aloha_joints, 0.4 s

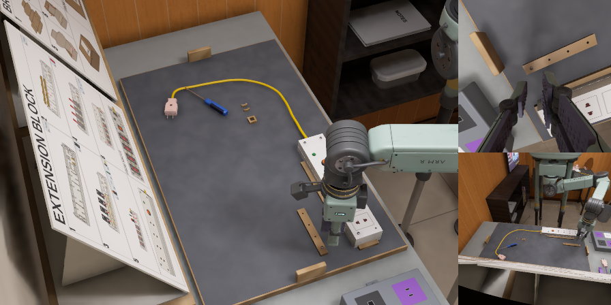R joints -90 107 87 110 73 88 1, 610 251 79, -1 0 -100, -36 -93 0, 19. Torso joints 605. Base. Camera 972 861 1124, -17 -63 -76, -96 28 -2
[-1.567, 1.863, 1.510, 1.917, 1.272, 1.535, 0.016, 0.16, 0.605, 0.000, 0.000, 0.000]

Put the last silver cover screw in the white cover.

[-1.539, 1.881, 1.578, 1.906, 1.276, 1.465, -0.405, 0.16, 0.606, 0.000, 0.000, 0.000]
